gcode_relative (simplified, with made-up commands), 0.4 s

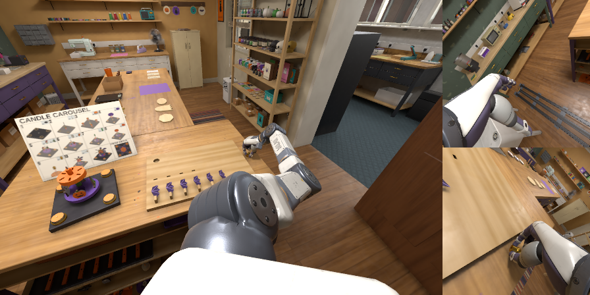R 38 -838 21, 4 -9 -100, 86 -51 8, 3, tips 15 35 124, 16 61 125, 7 44 70, -10 40 62, -21 39 56. L 555 313 301, 0 0 -100, -100 0 0, 96, tips 15 12 123, 21 -106 124, 4 -106 125, -13 -107 122, -28 -104 102. Base. Head -81 37. Camera 64 -86 631, 13 -78 -61, -99 -16 0

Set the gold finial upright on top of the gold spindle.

T1 G91 G1 X0.0 Y0.0 Z15.5 A0.0 B0.0 C0.0 S0.0
T1 M100 (middle) 0.0 0.1 -2.7
T1 M100 (ring) 0.1 0.9 -2.5
T1 M100 (little) -0.6 -0.2 -1.5
